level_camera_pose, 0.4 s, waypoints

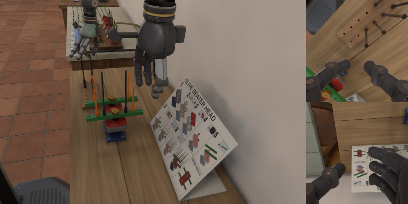R 19 268 432, -1 100 1, -30 -1 95, 34, tips 0 -26 145, 23 25 147, 0 26 147, -23 25 147. L -266 473 1012, -5 100 -8, 49 9 87, 19, tips 0 19 145, 23 -100 131, 0 -17 146, -23 -102 129. Base. Camera 746, 4 59 81, 100 -8 0
R505567358499600501470499595034t500500500i500500500m500500500r500500500 L433618503495600492549509587019t500500500i500500500m500500500r500500500 B500500500

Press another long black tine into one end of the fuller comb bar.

Ri500501500r500499500 L432637508495600493549509587019i500497497
